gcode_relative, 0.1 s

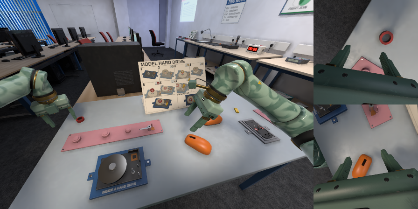R 477 -233 118, 10 40 -91, 97 -23 0, 75. L 680 319 61, 0 1 -100, 37 -93 -1, 76. Base. Camera 223 -23 429, 77 -20 -61, -26 -97 0

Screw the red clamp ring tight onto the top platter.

M100 (base) 7.2 7.6 -1.3
